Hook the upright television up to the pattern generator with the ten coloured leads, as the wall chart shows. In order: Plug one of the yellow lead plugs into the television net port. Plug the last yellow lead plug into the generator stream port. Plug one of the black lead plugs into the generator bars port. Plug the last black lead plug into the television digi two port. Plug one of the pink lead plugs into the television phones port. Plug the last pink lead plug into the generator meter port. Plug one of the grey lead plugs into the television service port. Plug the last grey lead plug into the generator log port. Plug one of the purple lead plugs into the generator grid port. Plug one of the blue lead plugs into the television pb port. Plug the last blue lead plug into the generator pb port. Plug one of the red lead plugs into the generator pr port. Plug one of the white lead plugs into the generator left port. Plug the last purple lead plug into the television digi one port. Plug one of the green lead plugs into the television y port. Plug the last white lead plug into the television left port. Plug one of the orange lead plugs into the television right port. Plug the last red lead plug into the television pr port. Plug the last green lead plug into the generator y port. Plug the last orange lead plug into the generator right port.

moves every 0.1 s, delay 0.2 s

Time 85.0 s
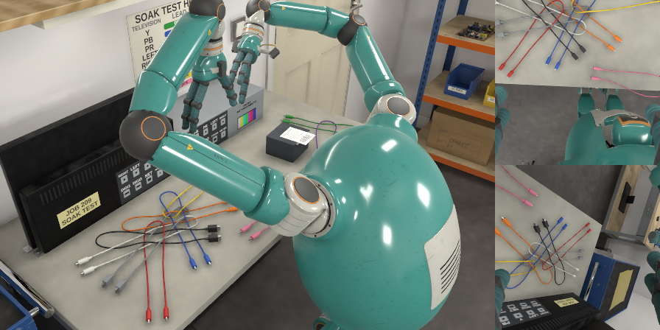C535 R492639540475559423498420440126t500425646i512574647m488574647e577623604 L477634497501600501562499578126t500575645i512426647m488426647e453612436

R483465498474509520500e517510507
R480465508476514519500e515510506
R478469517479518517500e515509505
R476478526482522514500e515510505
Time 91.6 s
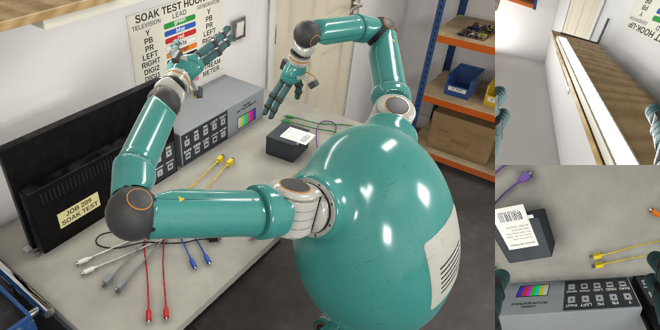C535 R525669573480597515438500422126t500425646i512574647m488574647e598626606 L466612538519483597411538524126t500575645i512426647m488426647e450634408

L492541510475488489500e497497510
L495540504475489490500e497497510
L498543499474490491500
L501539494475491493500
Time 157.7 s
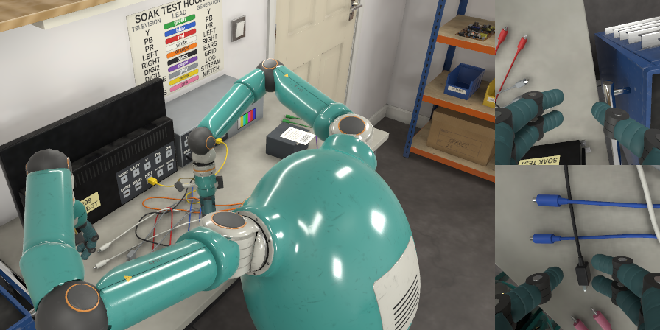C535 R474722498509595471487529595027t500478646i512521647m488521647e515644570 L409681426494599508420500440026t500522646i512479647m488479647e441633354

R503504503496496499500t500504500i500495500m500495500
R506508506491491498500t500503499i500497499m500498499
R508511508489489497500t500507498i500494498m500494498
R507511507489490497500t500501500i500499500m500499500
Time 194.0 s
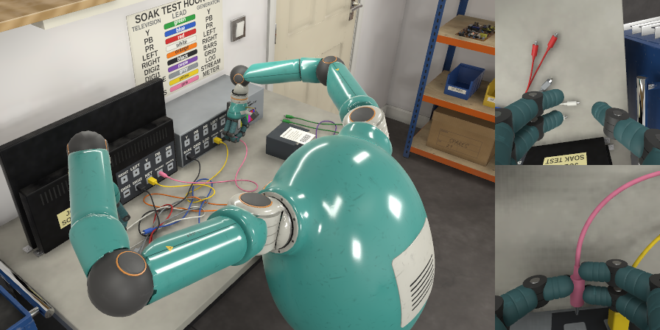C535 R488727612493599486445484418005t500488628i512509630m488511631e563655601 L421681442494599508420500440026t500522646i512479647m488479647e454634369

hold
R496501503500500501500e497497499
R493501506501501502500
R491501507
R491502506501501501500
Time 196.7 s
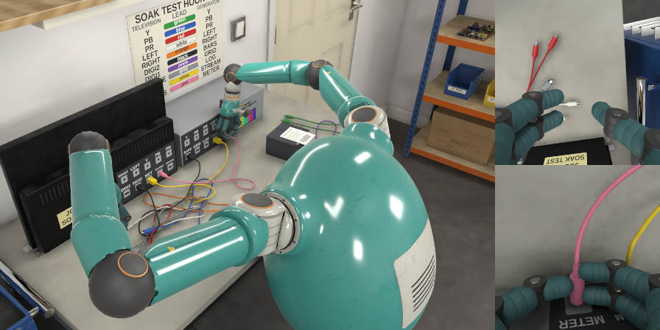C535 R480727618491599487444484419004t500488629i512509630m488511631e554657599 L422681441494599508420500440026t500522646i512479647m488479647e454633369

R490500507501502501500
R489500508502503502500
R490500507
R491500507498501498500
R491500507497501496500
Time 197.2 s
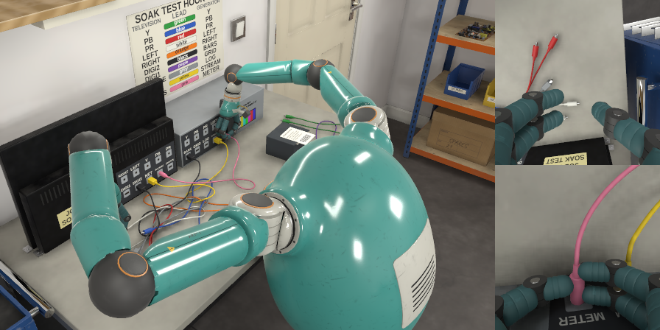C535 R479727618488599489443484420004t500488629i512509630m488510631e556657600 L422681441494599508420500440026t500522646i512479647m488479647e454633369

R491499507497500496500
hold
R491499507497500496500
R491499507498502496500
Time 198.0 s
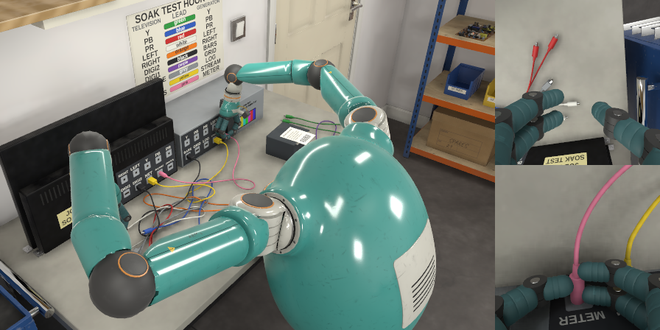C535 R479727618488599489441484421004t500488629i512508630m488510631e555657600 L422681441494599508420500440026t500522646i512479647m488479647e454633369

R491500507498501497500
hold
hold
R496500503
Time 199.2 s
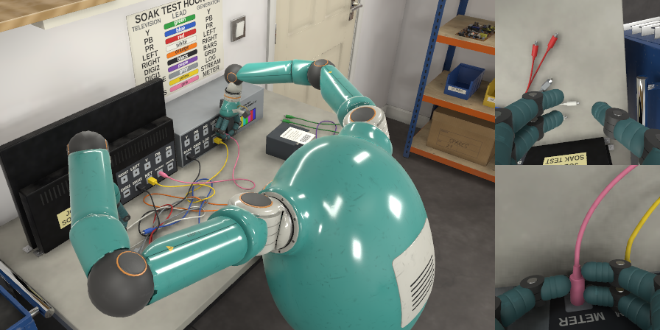C535 R480727618489599488442484420012t500484629i512514630m488513630e556657600 L422681442494599508420500440026t500522646i512479647m488479647e454633369

Rt500498500i500501500m500504500
R499497501m500502500
R500492500t500496500i500504500m500503500
R503484497t500496500i500505500m500503500
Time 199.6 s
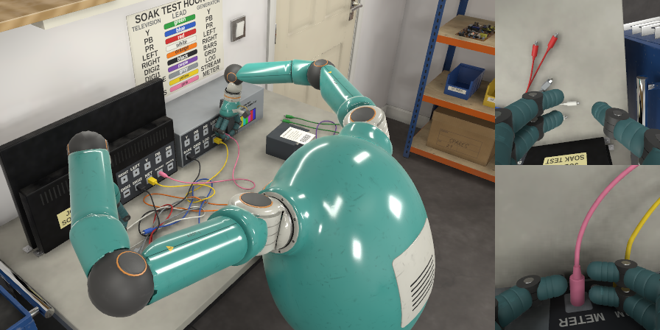C535 R480727618489599488442484420018t500482630i512516630m488518630e556657600 L422681442494599508420500440026t500522646i512479647m488479647e454633369

R507478494i500504500e508484500
R513472490500499499500m500501500
R518467488501498499500
R526465486503497499500
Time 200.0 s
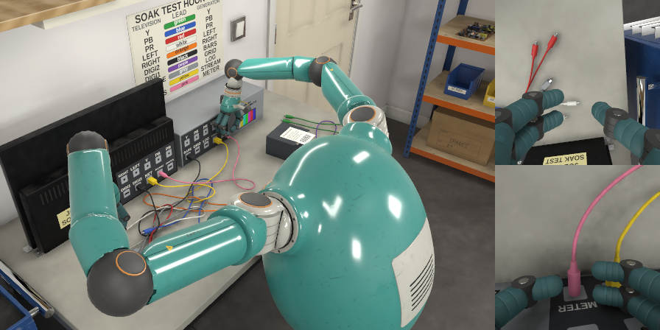C535 R482720616490599488442484420026t500478630i512521631m488521630e560651600 L421681442494599508420500440026t500522646i512479647m488479647e454633369

R533463485504496499500
R541467485504496500500
R547472485503496500500
R550478486503495499500
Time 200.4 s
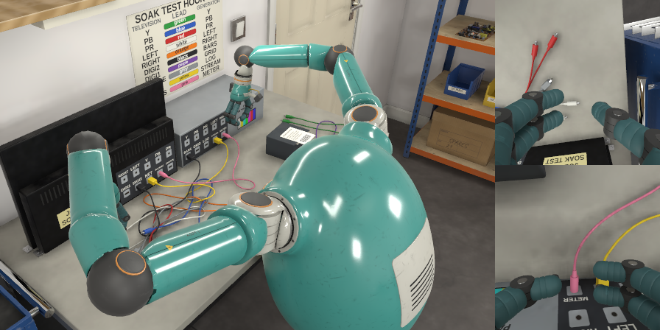C535 R494705610491599492446489417026t500478630i512521631m488521630e576643600 L421681442494599508420500440026t500522646i512479647m488479647e454633369

R552481486503495499500
R552482486504495500500
R552483487504496500500
R549484488503496499500
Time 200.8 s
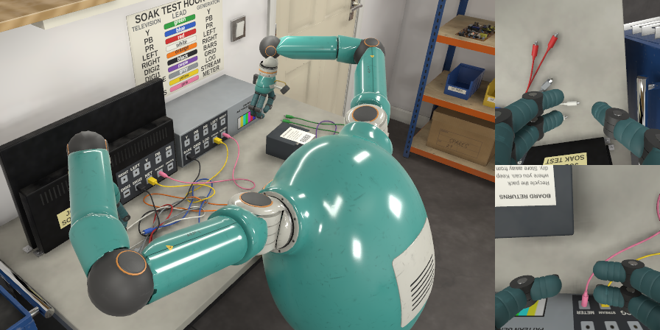C535 R516695605491600498452494413026t500478630i512521631m488521630e598637595 L421681442494599508420500440026t500522646i512479647m488479647e454633369

R544486489503496499500
R537487490502497500500
R533489491502497500500
R528491493
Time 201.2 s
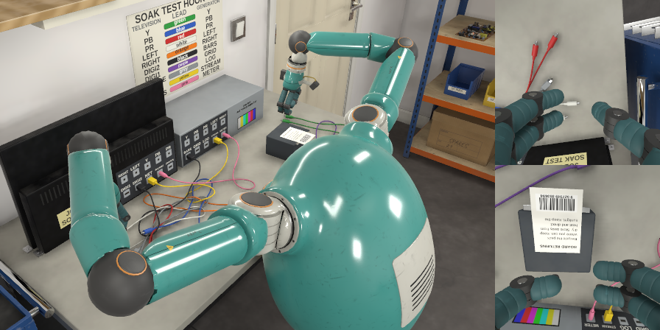C535 R536689600491600503457499410026t500478630i512521631m488521630e617634585 L421681442494599508420500440026t500522646i512479647m488479647e454633369

R523493494e519503486
R512496497e510504493
R503498500
R500501501500500499500
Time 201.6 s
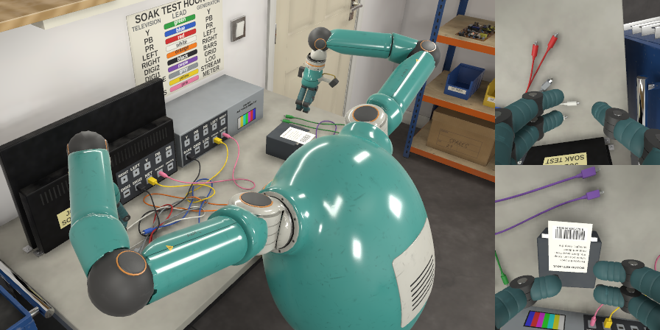C535 R547685597490599504459500409026t500478630i512521631m488521630e626635579 L422681442494599508420500440026t500522646i512479647m488479647e454633369

hold
R500500500
B499498500
B499494500
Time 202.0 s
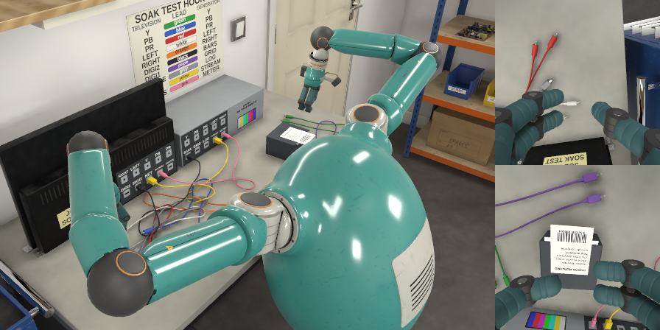C535 R547685597491600504459500409026t500478630i512521631m488521630e626635579 L421681442494599508420500440026t500522646i512479647m488479647e454633369

B499489500
B498485500
B497481500
B497477500
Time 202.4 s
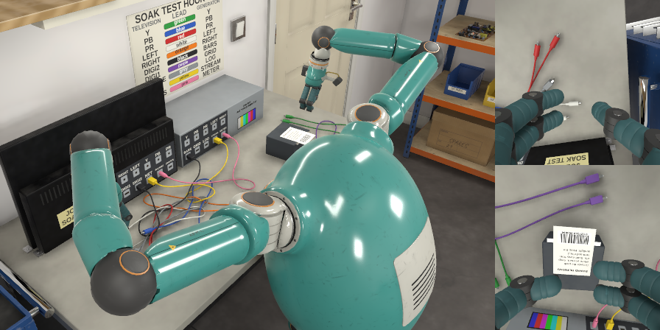C535 R549685599491600504459500409026t500478630i512521631m488521630e629635582 L424681444494599508420500440026t500522646i512479647m488479647e457633372

B497474500
B496471501
B495468501
B495466500
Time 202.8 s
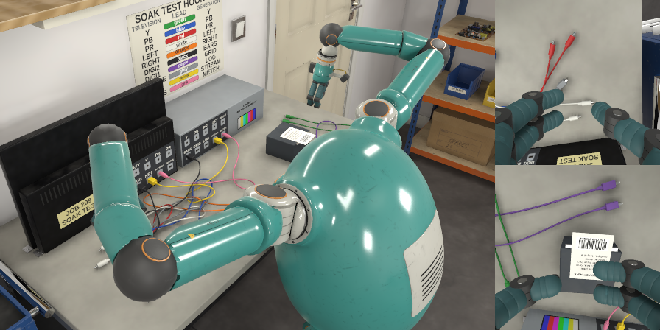C535 R556685605491600504459500409026t500478630i512521631m488521630e634635587 L430681449494599508420500440026t500522646i512479647m488479647e462633377

B495464500
B495462500
B495462501
B495462501
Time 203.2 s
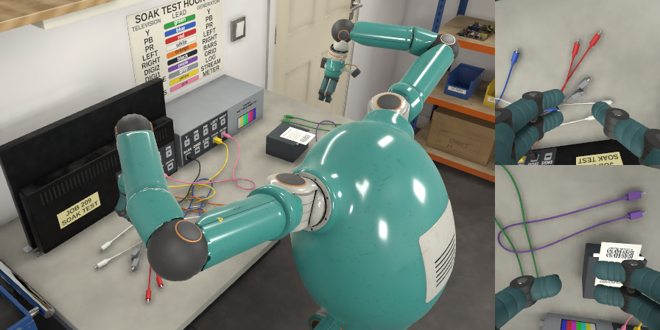C535 R568685616491600504459500409026t500478630i512521631m488521630e648635600 L442681461494599508420500440026t500522646i512479647m488479647e476633390

B495462500
B495462500
B495463500
B495466501
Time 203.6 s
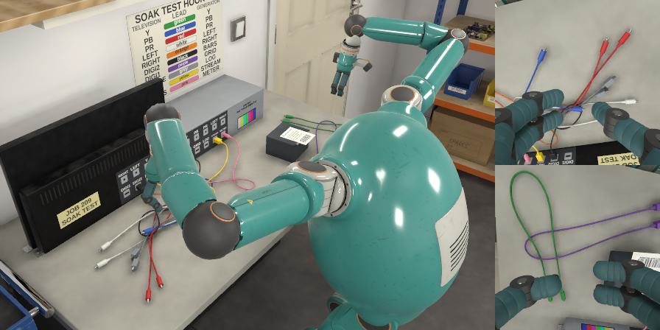C535 R580685628491600504459500409026t500478630i512521631m488521630e660635612 L454681472494599508420500440026t500522646i512479647m488479647e488633401

B496469500
B496471500
B496474500
B497477501
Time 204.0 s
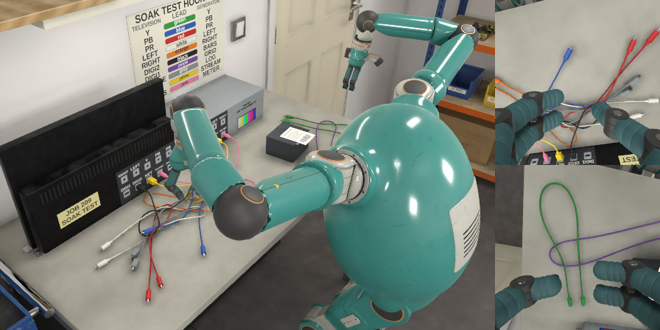C535 R590685638491600504459500409026t500478630i512521631m488521630e670635621 L465681482494599508420500440026t500522646i512479647m488479647e499633411

B498481500
B498485500
B498489500
B499493500
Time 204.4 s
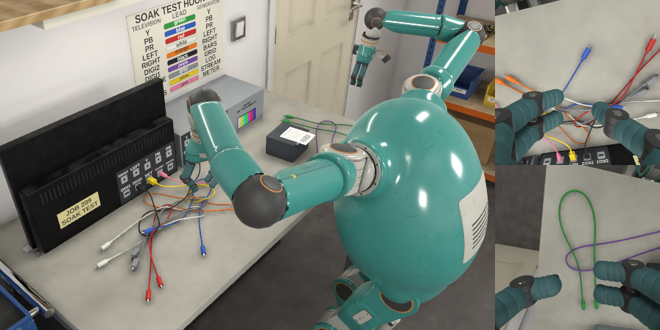C535 R597685645491600504459500409026t500478630i512521631m488521630e676635627 L472681488494599508420500440026t500522646i512479647m488479647e505633416

hold
hold
hold
hold
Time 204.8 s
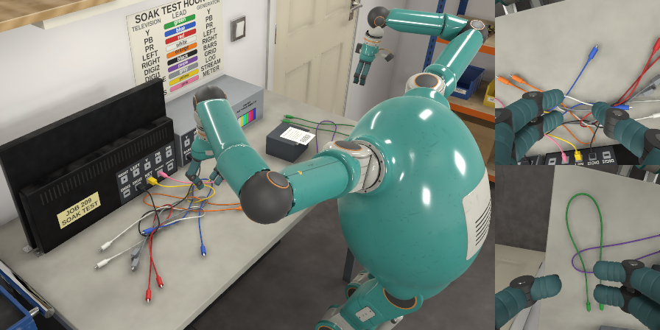C535 R599685646491600504459500409026t500478630i512521631m488521630e677635628 L474681490494599508420500440026t500522646i512479647m488479647e506633418

hold
hold
hold
hold
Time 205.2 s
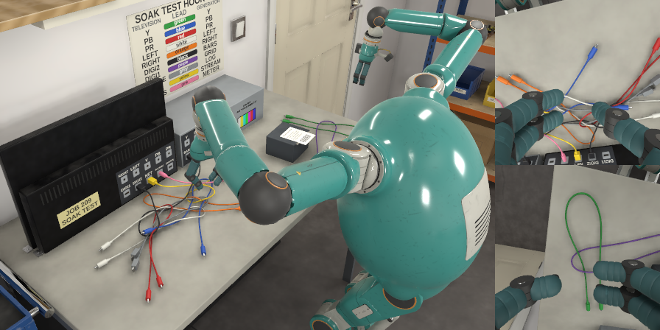C535 R599685646491600504459500409026t500478630i512521631m488521630e677635628 L474681490494599508420500440026t500522646i512479647m488479647e506633418

L490507495501488498500
L480514491502475497500
L474518488503466496500
L472518487504462496500
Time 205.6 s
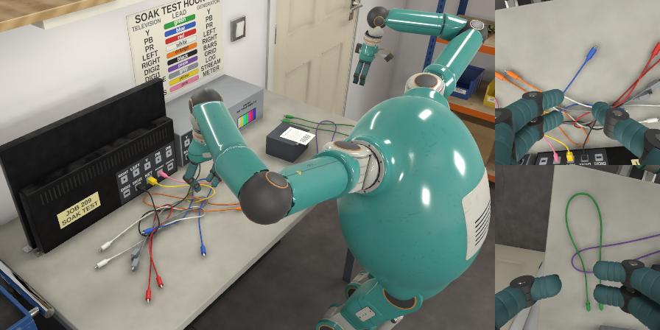C535 R599685646491600504459500409026t500478630i512521631m488521630e677635628 L470684488495599508432503427026t500522646i512479647m488479647e507633417

L472518487504461497500
L473518487505461498500
L473519487505460498500
L473519487505461498500
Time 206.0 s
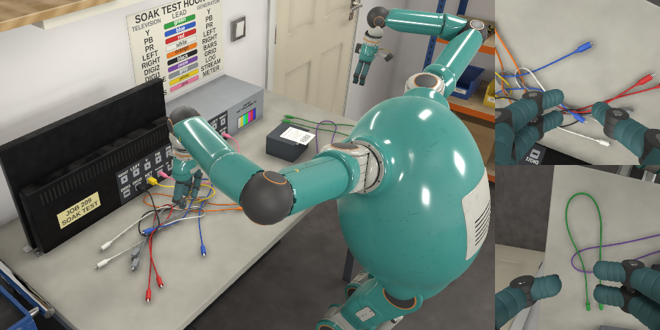C535 R599685646491600504459500409026t500478630i512521631m488521630e677635628 L458692483493599511483510402026t500522646i512479647m488479647e507633417

L473519488505461499500
L473518488505460501500
L473519487506460502500
L474520487506460502500
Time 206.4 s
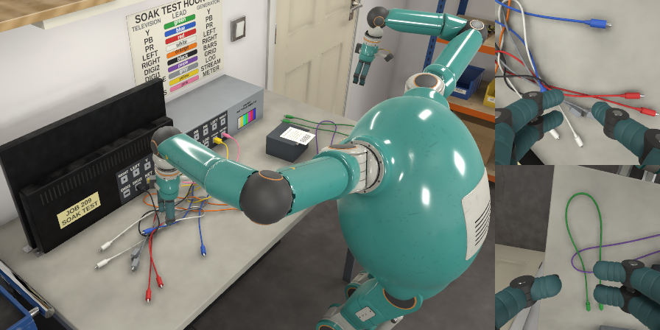C535 R599685646491600504459500409026t500478630i512521631m488521630e677635628 L447700477487598512540516410026t500522646i512479647m488479647e506633418

L475521489505461502500
L477523490504461502500
L480526491504461503500
L483528493503463504500
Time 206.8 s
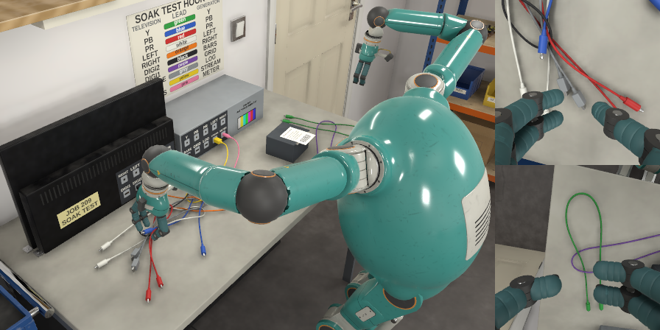C535 R599685646491600504459500409026t500478630i512521631m488521630e677635628 L436709472477597508582524448026t500522646i512479647m488479647e503634420

L489528496502473503500
L496525499501485502500
L499516499500493501500
L500506500
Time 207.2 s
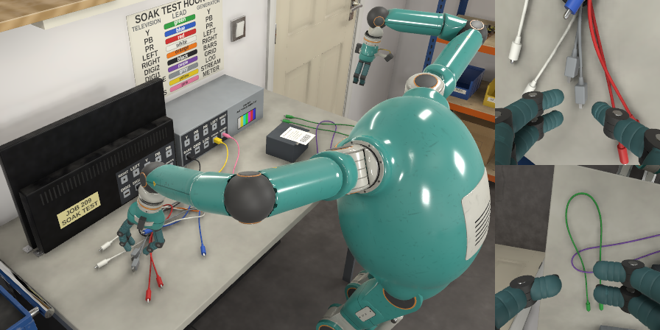C535 R599685646491600504459500409026t500478630i512521631m488521630e677635628 L430720469470596500594529484026t500522646i512479647m488479647e498637423

hold
hold
L501504499501499505500t500496500i500504500m500504500
L502509497501498509500t500497499i500502499m500502499
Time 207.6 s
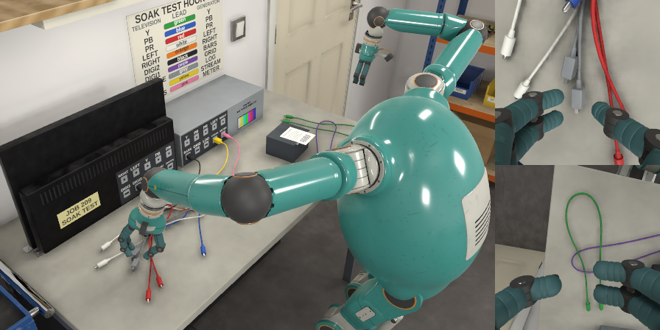C535 R599685646491600504459500409026t500478630i512521631m488521630e677635628 L430722469470595499595530486026t500522646i512479647m488479647e498638423

L504511497501498511500t500493498i500505499m500505499
L504511498501499510500t500499500i500501500m500501500
L502512499501500506500t500495499i500504499m500504499
L501512499t500500501i500501501m500501501
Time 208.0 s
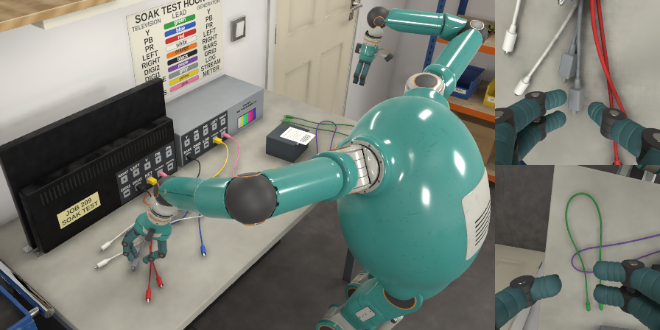C535 R599685646491600504459500409026t500478630i512521631m488521630e677635628 L431726468456590499589543489017t500517644i512483646m488483646e500637421

L500511500t500498500i500502500m500502500
L500509501t500501501i500500501m500500501
L497508501t500497499i500503499m500502499
L494508501t500501501i500500501m500500501
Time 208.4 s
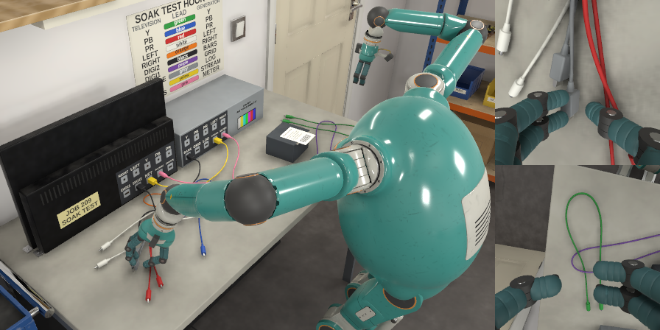C535 R599685646491600504459500409026t500478630i512521631m488521630e677635628 L431729468454589500588546489015t500516645i512484646m488484646e500637421

L491508501
L491508501t500502501i500499502
L493507501
L494507501
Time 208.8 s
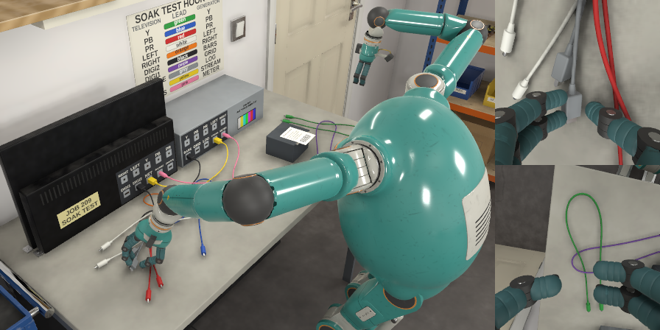C535 R599685646491600504459500409026t500478630i512521631m488521630e677635628 L428729469454589500588546489017t500516645i512482647m488482647e498639423

L495507501t500503501i500503500m500503499
L495508501t500501501i500504499m500505499
L496507500500499500500t500497499i500507497m500508497
Lt500493498i500511496m500512496
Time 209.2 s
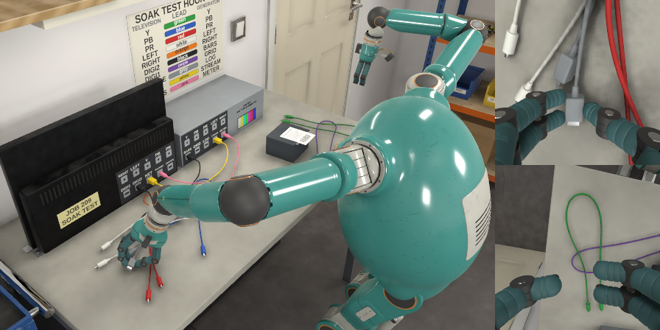C535 R599685646491600504459500409026t500478630i512521631m488521630e677635628 L426730469454589500588545489014t500513644i512481648m488481648e497640424

Lt500492498i500512496m500514495
L498505499499500498500i500512496
L497503499498500491500t500493498
L495501499497500484500
